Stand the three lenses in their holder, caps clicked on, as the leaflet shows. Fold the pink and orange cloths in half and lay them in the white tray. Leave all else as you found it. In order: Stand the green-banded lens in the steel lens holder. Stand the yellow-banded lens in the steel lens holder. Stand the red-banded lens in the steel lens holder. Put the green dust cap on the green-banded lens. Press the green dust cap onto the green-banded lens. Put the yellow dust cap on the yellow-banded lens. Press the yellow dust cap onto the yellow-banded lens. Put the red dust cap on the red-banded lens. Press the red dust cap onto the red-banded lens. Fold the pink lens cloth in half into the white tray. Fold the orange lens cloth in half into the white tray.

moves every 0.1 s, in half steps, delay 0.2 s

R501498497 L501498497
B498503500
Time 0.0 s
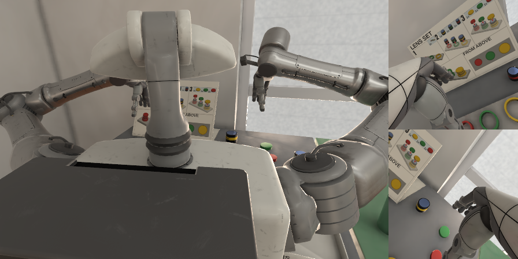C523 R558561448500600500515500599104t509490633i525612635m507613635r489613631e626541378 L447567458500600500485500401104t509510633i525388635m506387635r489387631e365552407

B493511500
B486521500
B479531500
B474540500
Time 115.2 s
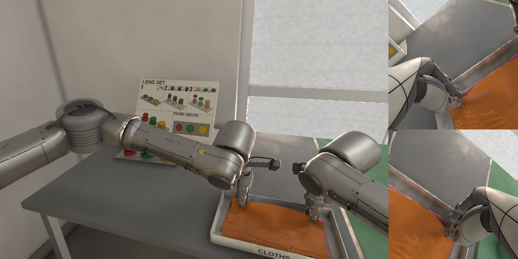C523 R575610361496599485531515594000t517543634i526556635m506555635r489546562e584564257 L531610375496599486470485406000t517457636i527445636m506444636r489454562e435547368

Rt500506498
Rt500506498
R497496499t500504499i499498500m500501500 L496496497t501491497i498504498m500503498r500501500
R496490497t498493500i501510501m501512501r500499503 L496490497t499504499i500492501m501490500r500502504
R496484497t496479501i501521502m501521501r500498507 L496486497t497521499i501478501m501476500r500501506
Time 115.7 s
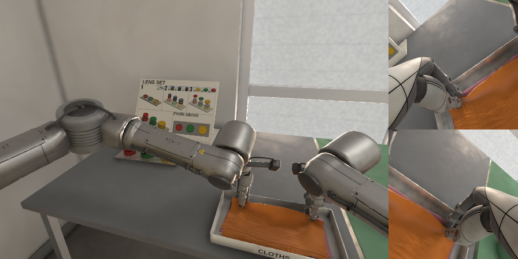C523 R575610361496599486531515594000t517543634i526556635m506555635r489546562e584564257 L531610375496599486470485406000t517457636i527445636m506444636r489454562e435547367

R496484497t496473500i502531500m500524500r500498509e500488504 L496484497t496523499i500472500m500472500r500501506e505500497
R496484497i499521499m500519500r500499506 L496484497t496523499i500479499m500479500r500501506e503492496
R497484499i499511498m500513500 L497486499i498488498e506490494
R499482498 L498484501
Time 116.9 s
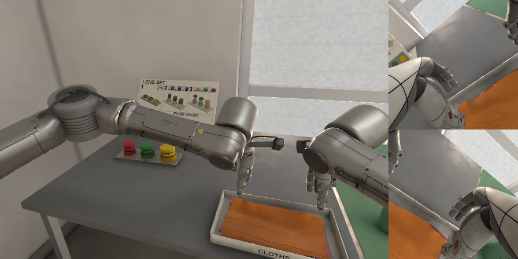C523 R574594362497600491531510595055t513515634i526586635m507586635r489544571e584557256 L531594376497600491470490405055t513485634i525414635m507414636r490457571e434538366

R484426461510500497500 L485428458510500497500e495456487
R486436465506500499500 L486438465507500496500e498464488
R489452474504500500500 L489452474504500498500
R493470486 L493470486503500501500
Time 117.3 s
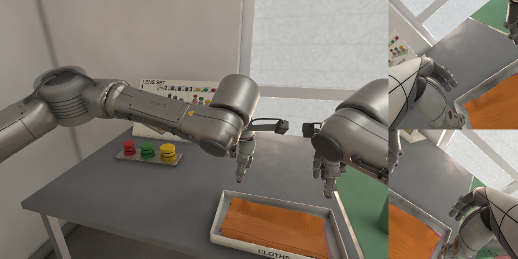C523 R572579355500600497531503595055t513515634i526586635m507586635r489544571e584550248 L529579369500600498469498405055t513485634i525414635m507414636r490457571e432528364

R495486496502500499500 L496486493
R497496499 L498496496500500500500
L497498499
hold
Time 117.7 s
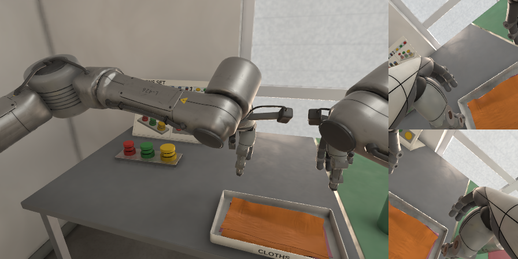C523 R571572352500600500531500595055t513515634i526586635m507586635r489544571e584546244 L528572366500600500469500405055t513485634i525414635m507414636r490457571e432523362

hold
hold
hold
hold
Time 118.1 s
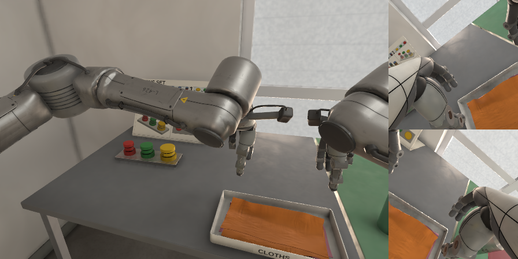C523 R571572352500600500531500595055t513515634i526586635m507586635r489544571e584546244 L528572366500600500469500405055t513485634i525414635m507414636r490457571e432523362

hold
hold
hold
hold
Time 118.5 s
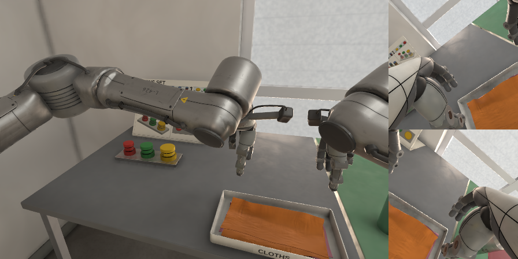C523 R571572352500600500531500595055t513515634i526586635m507586635r489544571e584546244 L528572366500600500469500405055t513485634i525414635m507414636r490457571e432523362

done
